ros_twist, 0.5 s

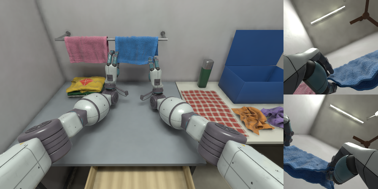R 1035 -61 1048, 88 12 46, -46 -5 89, 0, tips 22 46 154, 32 63 155, 6 61 155. L 1044 151 1074, 86 -13 50, 49 -6 -87, 29, tips 22 -31 153, 30 -80 155, 6 -81 154. Base. Head 0 36. Camera 236 0 1368, 81 0 -58, 0 -100 0

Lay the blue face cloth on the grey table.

right_twist: {linear: {x: 0.000, y: 0.000, z: 0.000}, angular: {x: 0.00, y: 0.00, z: 0.00}}
right_gripper: {position: 0.000}
right_thumb: {thumb_x: 0.000, thumb_y: 0.000, thumb_z: 0.000}
right_index: {index_x: 0.000, index_y: 0.000, index_z: 0.000}
right_middle: {middle_x: 0.000, middle_y: 0.000, middle_z: 0.000}
left_twist: {linear: {x: -0.002, y: -0.002, z: -0.003}, angular: {x: 0.00, y: 0.02, z: 0.00}}
left_gripper: {position: 0.011}
left_thumb: {thumb_x: 0.000, thumb_y: -0.014, thumb_z: 0.000}
left_index: {index_x: 0.000, index_y: 0.019, index_z: 0.000}
left_middle: {middle_x: 0.000, middle_y: 0.015, middle_z: 0.000}
cmd_vel: {linear: {x: 0.000, y: 0.000}, angular: {z: 0.000}}
head: {pan: 0.00, tilt: 0.00}
